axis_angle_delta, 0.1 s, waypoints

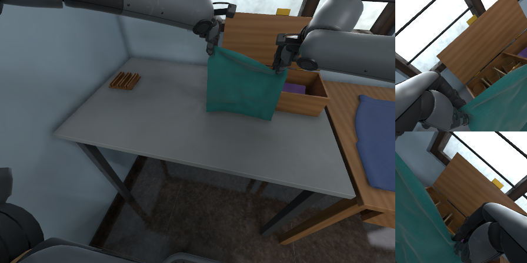R 696 -137 214, 14 2 -99, 98 12 14, 0, tips 17 43 121, 24 57 125, 6 54 123, -14 43 56. L 707 88 255, 11 -1 -99, -98 15 -11, 0, tips 15 -40 124, 24 -51 125, 6 -47 123, -14 -43 56. Base. Head 12 49. Camera 127 16 508, 65 13 -75, 20 -98 0

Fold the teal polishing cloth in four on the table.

right position: -4.9 0.1 -2.2; rotation: 0.00 1.00 0.00 2.5; gripper: 0.0; thumb: 0.3 1.9 -0.9; index: -0.1 -1.3 -0.5; middle: 0.0 -0.9 -0.5; ring: 0.0 0.0 0.0
left position: -5.0 0.1 -2.1; rotation: -0.24 -0.97 0.04 1.4; thumb: 0.6 -3.1 -1.4; index: -0.2 1.7 -0.7; middle: 0.0 1.1 -0.7; ring: 0.0 0.1 0.1
base: 0.0 0.0 0.0
head: 0.0 -0.1
